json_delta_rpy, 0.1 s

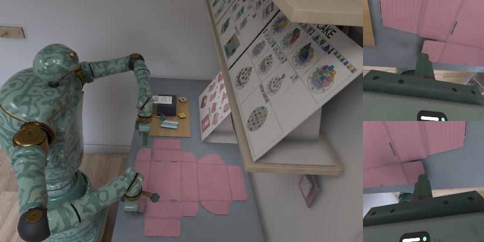R 460 -313 55, 0 18 -98, -1 -98 -18, 0. L 462 53 56, -1 -19 -98, 0 -98 19, 0. Base. Camera 584 -935 993, 4 78 -62, 100 0 6

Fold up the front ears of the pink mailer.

{"right": {"position": {"x": -0.2, "y": 1.9, "z": -0.3}}, "left": {"position": {"x": 0.2, "y": -1.4, "z": -0.5}, "rotation": {"roll": -0.1, "pitch": 0.0, "yaw": 0.0}}}
